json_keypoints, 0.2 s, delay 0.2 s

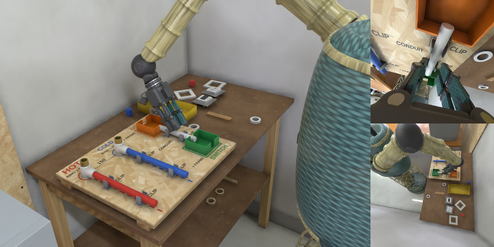R 661 -99 95, -57 2 -82, -3 -100 0, 31. Base. Camera 10 809 739, 48 -72 -50, -84 -54 -3
{"arm": {"points": [728.8, -101.2, 194.2, 661.5, -73.3, 95.5, 659.9, -124.7, 95.4]}, "base": [0.0, 0.0, 0.000]}

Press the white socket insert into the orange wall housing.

{"arm": {"points": [732.4, -172.3, 246.3, 676.7, -127.1, 140.6, 672.9, -214.4, 141.4]}}
